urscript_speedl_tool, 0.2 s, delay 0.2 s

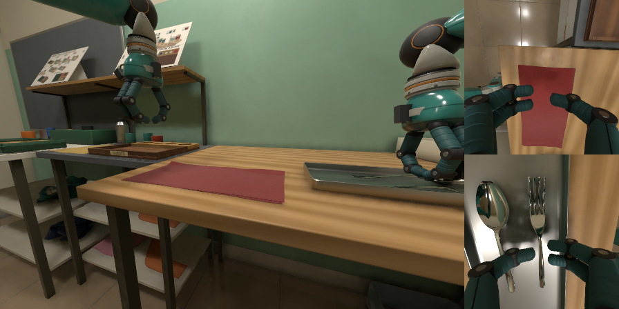R 342 92 255, 0 98 -19, -31 -18 -93, 16, tips 0 -18 129, 12 16 130, -12 16 130. L -202 -5 386, 0 100 1, 32 0 95, 22, tips 0 20 129, 12 -19 131, -12 -19 131. Base. Camera 119, 0 18 98, 100 0 0

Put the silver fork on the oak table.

speedl(in_tool([0.000, 0.000, 0.003, 0.00, 0.00, 0.00]), a=5) # right
rq_move(222) # right
set_thumb([0.000, 0.000, 0.000]) # right
set_index([0.000, 0.000, 0.000]) # right
set_middle([0.000, 0.000, 0.000]) # right
speedl(in_tool([0.000, 0.000, 0.000, 0.00, 0.00, 0.00]), a=5) # left
rq_move(210) # left
set_thumb([0.000, 0.000, 0.000]) # left
set_index([0.000, 0.000, 0.000]) # left
set_middle([0.000, 0.000, 0.000]) # left
set_base([0.000, 0.000, 0.00])
